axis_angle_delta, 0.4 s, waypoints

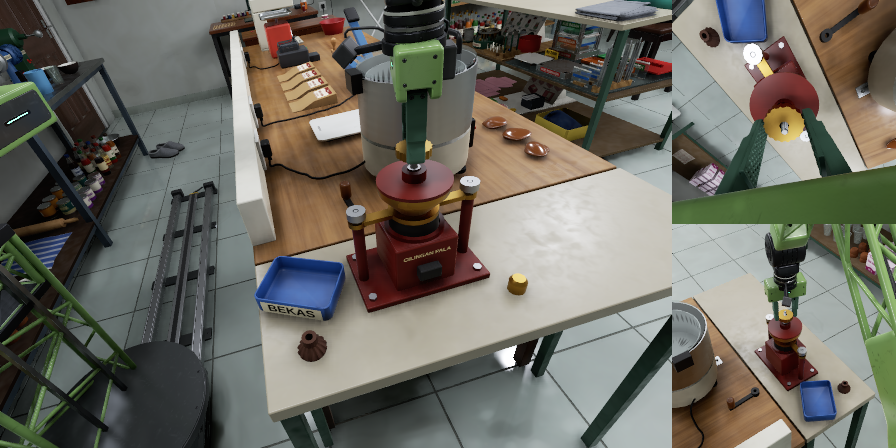R 861 -47 228, 0 0 -100, 6 100 0, 47. Base. Camera 788 -480 461, -8 78 -62, 99 0 -13

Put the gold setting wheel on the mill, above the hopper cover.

position: 0.0 0.0 -1.0; gripper: 3.9
base: 0.0 0.0 0.0
